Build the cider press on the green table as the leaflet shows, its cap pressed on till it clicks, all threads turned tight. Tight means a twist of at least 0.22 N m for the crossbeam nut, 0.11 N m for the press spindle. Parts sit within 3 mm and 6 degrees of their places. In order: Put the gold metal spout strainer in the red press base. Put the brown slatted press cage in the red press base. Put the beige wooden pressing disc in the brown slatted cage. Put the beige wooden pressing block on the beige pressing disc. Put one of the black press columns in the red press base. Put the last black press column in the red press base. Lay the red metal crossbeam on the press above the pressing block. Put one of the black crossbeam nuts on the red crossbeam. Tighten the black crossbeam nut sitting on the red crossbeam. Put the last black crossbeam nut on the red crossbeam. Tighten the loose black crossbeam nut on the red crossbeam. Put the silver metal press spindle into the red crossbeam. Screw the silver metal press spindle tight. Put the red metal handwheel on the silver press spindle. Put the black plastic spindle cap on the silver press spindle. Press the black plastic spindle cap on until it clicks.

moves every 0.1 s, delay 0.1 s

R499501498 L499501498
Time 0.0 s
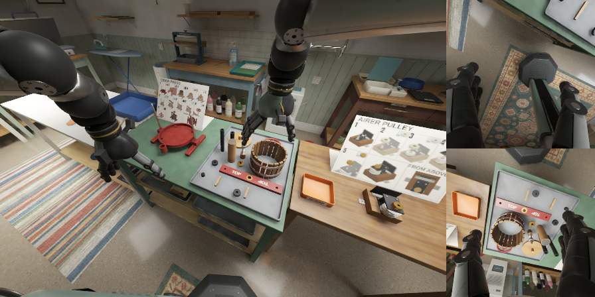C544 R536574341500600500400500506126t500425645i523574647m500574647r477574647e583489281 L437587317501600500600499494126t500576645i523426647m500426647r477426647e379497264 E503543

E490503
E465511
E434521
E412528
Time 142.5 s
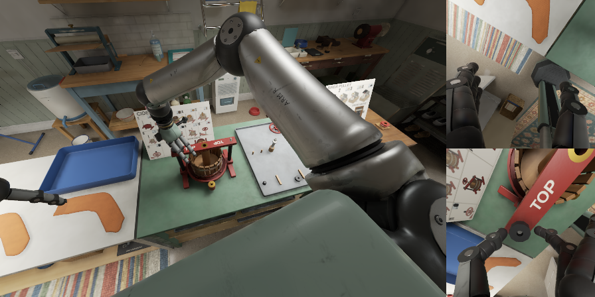C552 R449635355500600500586500449044t500469645i523602629m500530646r477602629e517523329 L383592272484598487577520560126t500576645i523426647m500426647r477426647e387490212 E476552

R504501499500445500500e481514493
R504501499500446500500e481514493
R503501499500446500500e481512492
R503501500500446500500t500501500e481513492
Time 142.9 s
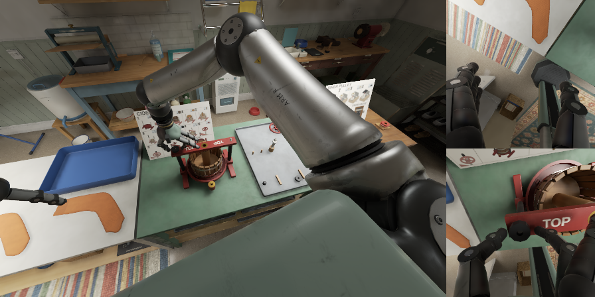C552 R449635355500600499596500530044t500469645i523602629m500530646r477603629e517524329 L383592272484598487577521560126t500576645i523426647m500426647r477426647e387490212 E476552

R504501500501445500500t500504500m500496500e482514493
R504501499501444500500t500508500m500493500e480510491
R504501499500451500500t500510500m500490500e480510491
R503501499500464500500t500504499m500495499e480511491
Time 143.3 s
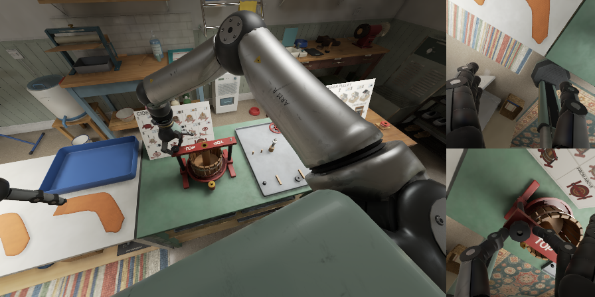C552 R449635355500600500542500591035t500473645i523602629m500526646r477603629e516523329 L383592272484598487577521560126t500576645i523426647m500426647r477426647e387490212 E476552

R504501499500479500500t500511496i500496503m500483494r500496504
Rt500520492i500494505m500471487r500494505
Rt500525489i500494505m500464481r500494505
Ri500494505m500465482r500494505
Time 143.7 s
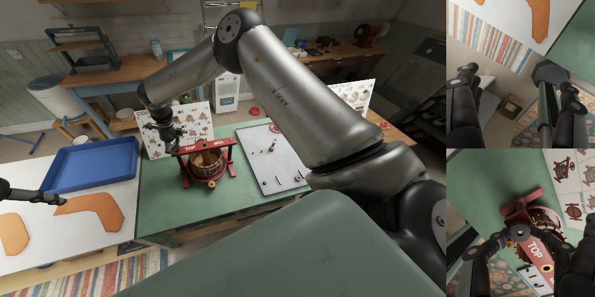C552 R449635355500600500517500599027t500476644i523598633m500521645r477598633e516522328 L383592272484598487577521560126t500576645i523426647m500426647r477426647e387490212 E476552

Rt500527488i500494505m500464481r500494505
R504500499500509499500t500527489i500493505r500493505
R504500499500521499500i500493504
R504501499500535500500t500526489i500496503
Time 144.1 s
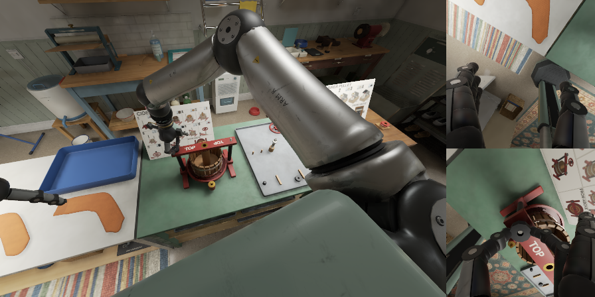C552 R449635355501600500527500596026t500477644i523591639m500521645r477591639e516522328 L383592272484598487577521560126t500576645i523426647m500426647r477426647e387490212 E476552

R505501499500548500500i500495503m500463481r500496503
R505501499500555500500i500495503r500495503
R506501499500557500500i500498501r500496502
R506501498500558500500i500498501r500499500
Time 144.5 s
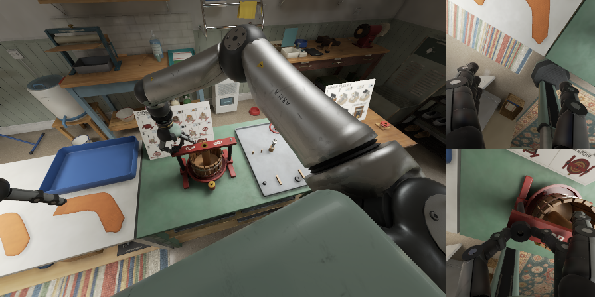C552 R449635355500600500584500554026t500477644i523585642m500521645r477586642e518528331 L383592272484598487577520560126t500576645i523426647m500426647r477426647e387490212 E476552

R506501498500557500500i500498501r500499501
R506501498500557500500r500496502
R506501498499557499500i500498501r500497501
R506501498499557499500i500498501r500501499
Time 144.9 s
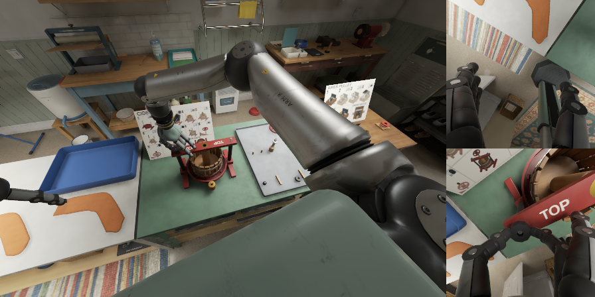C552 R449635355500600500595500470026t500476644i523583643m500521645r477583643e521535334 L383592272484598487577520560126t500576645i523426647m500426647r477426647e387490212 E476552

R506501497500557500500r500499500e480514491
R506501497500557500500r500497501e480506490
R505501498500556499500e475504487
R505501498500557499500i500499500r500496502e476506488
